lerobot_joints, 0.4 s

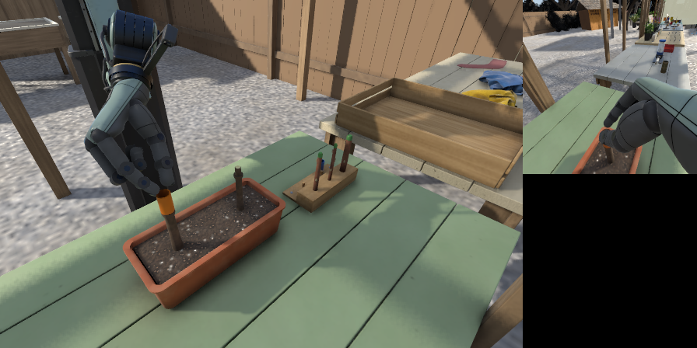R joints -4 9 118 -22 -80 75, 673 -7 228, 56 28 -78, 46 -89 0, 0, tips 20 41 149, 22 68 151, 8 52 89, -13 49 80. Torso joints 761. Camera 1048 -18 495, -71 37 -60, 46 89 0
{"j1.pos": -4.4, "j2.pos": 9.2, "j3.pos": 118.0, "j4.pos": -21.7, "j5.pos": -80.0, "j6.pos": 75.1, "grip.pos": 0, "thumb_x.pos": 19.7, "thumb_y.pos": 41.2, "thumb_z.pos": 149.1, "index_x.pos": 21.8, "index_y.pos": 68.4, "index_z.pos": 150.5, "middle_x.pos": 8.2, "middle_y.pos": 52.5, "middle_z.pos": 89.0, "ring_x.pos": -13.1, "ring_y.pos": 48.7, "ring_z.pos": 79.8, "t1.pos": 761.0}

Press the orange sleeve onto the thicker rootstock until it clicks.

{"j1.pos": -4.4, "j2.pos": 8.9, "j3.pos": 117.6, "j4.pos": -21.7, "j5.pos": -79.4, "j6.pos": 75.3, "grip.pos": 0, "thumb_x.pos": 19.7, "thumb_y.pos": 48.5, "thumb_z.pos": 149.1, "index_x.pos": 22.8, "index_y.pos": 62.4, "index_z.pos": 150.6, "middle_x.pos": 8.2, "middle_y.pos": 52.5, "middle_z.pos": 89.1, "ring_x.pos": -13.1, "ring_y.pos": 48.7, "ring_z.pos": 79.9, "t1.pos": 761.0}
